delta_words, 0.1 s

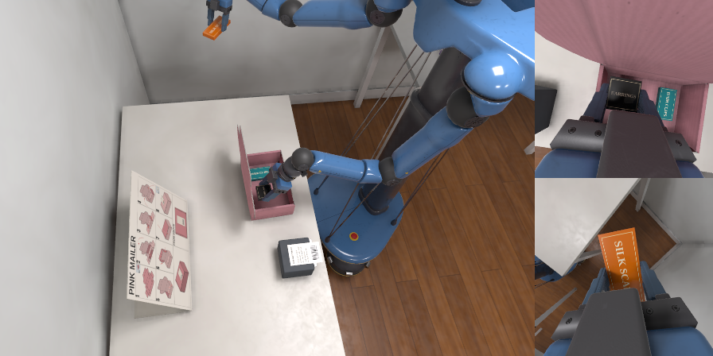R -151 1125 1383, -13 96 -25, -87 0 48, 56. L 61 1276 677, -51 86 -10, -19 0 98, 53. Base. Camera 2180, 5 87 50, 100 -5 0

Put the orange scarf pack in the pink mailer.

R right 0 close 5 L down 13 close 5 B500500500
